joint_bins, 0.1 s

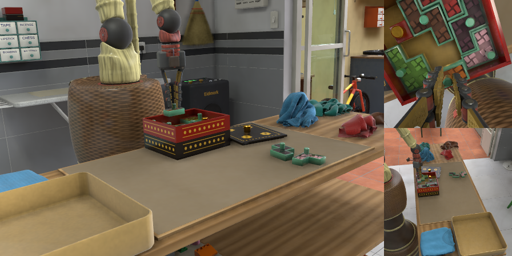R joints 15 -15 45 124 1 26 28, 328 -80 160, 0 1 -100, -70 -72 0, 14. Torso joints 273. Base. Camera 1042 -1245 398, -47 85 -24, 88 47 -4

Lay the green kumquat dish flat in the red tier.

128 129 130 127 128 125 128 0 128 128 128 128
